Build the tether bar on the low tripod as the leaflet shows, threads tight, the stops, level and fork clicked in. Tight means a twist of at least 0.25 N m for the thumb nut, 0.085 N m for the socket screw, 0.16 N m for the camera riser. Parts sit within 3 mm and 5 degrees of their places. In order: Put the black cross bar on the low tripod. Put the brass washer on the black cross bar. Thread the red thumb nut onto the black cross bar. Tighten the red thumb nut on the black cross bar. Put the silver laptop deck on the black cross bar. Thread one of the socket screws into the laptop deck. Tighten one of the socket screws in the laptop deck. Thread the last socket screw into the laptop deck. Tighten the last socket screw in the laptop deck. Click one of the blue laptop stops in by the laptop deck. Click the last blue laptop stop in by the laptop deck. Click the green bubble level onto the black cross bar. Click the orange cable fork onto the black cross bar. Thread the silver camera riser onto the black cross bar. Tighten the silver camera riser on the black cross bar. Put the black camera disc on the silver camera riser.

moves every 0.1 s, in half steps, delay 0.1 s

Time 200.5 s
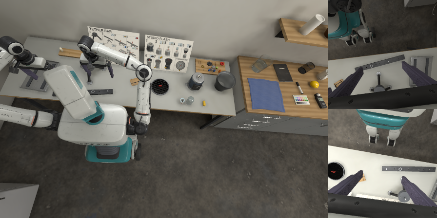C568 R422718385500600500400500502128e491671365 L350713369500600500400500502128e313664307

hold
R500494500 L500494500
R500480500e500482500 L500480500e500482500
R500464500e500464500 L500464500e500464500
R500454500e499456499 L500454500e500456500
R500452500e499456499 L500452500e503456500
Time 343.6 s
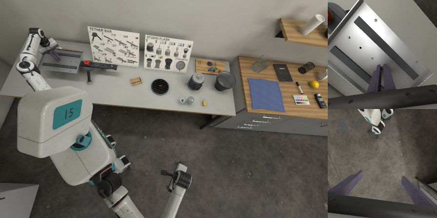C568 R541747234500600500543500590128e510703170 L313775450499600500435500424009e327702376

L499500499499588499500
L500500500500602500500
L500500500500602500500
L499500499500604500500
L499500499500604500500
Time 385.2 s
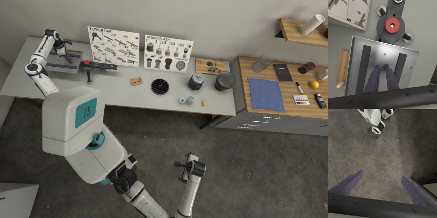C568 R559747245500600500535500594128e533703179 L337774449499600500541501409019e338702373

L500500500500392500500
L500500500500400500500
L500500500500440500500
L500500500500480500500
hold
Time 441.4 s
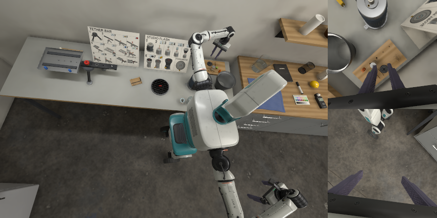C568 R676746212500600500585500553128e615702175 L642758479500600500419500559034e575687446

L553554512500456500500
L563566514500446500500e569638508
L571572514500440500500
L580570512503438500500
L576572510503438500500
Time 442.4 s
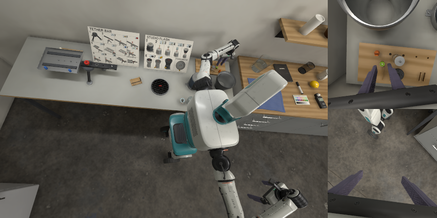C568 R676746212500600500585500553128e615702175 L672790483499600499402499479034e610727442

L501500501
L500500500500500500500
hold
L500502500
L500512500
L499526499
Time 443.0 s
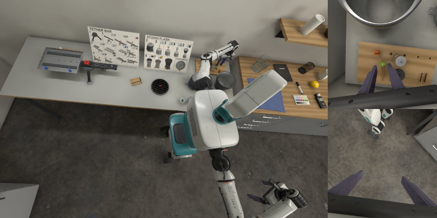C568 R676746212500600500585500553128e615702175 L672791483500600500402500479034e610728441

L499534499
L500534500
L500532500
L500526500
L500516500
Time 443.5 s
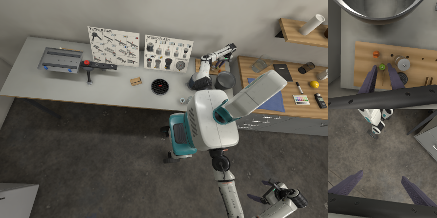C568 R676746212500600500585500553128e615702175 L672799483500600500402500479034e610731440

hold
hold
L500498500500500500466
hold
hold
hold
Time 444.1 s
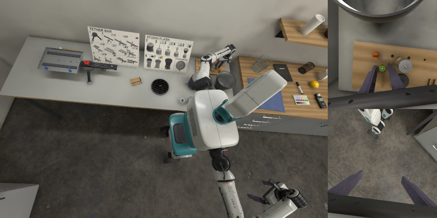C568 R676746212500600500585500553128e615702175 L672801483500600500402500479034e610731440

hold
hold
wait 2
L500482500
L500460500
L495436497500506500500
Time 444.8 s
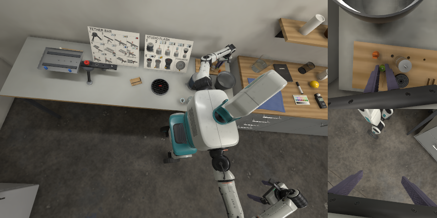C568 R676746212500600500585500553128e615702175 L672798483500600500402500479018e610730441

L483424493500516500500
L465424488500534500500
L450430480499550501500
L442432477497558500500e422444524
L440434478497560500500e422426521
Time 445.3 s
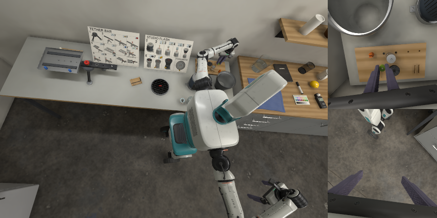C568 R676746212500600500585500553128e615702175 L663779480500600501400500509018e594720447

L442438480499558501500
L448444477499552501500
L460456482497542503500
L472470487497530500500
L486486494497514500500
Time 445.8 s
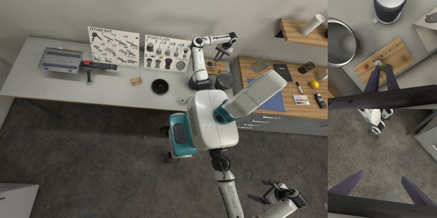C568 R676746212500600500585500553128e615702175 L650764475500600501415499553018e579693448

hold
hold
L500502500500500500500
L500500500
B499500500
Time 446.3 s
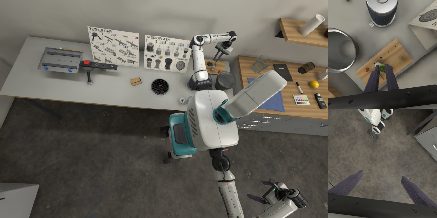C568 R676746212500600500585500553128e615702175 L649763474500600500417500556018e579692447

B495500503
B489500508
B480500514
B472500519
B464499524
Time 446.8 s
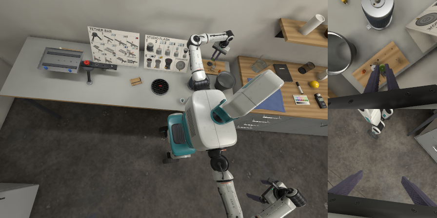C568 R673747215500600500583500556128e612702175 L638763475499600500416499554018e565693446

L496498501 B457499529
R500500500 B451498534
B446498538
B441498541
B437498543
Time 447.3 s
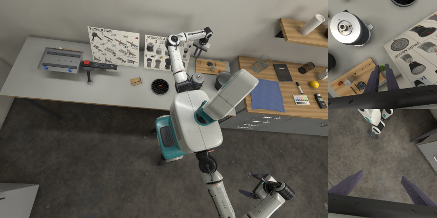C568 R660747221500600500576500564128e605702176 L596763477500600500410500544018e530692440

B434497545
B432497547
R500500500 L499500499 B431497548
B431497548
B432497547
